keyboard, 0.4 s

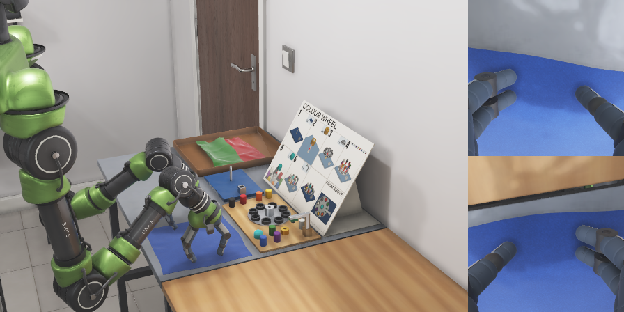R -96 946 1508, -1 100 0, -95 -1 -31, 60, tips 0 -39 146, 12 38 147, -12 38 147. L -164 948 1691, -1 100 -1, 92 1 39, 59, tips 0 39 146, 12 -37 147, -12 -38 147. Base. Camera 972, -1 40 92, 100 2 0

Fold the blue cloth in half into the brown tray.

R> d1 s1 L> f1
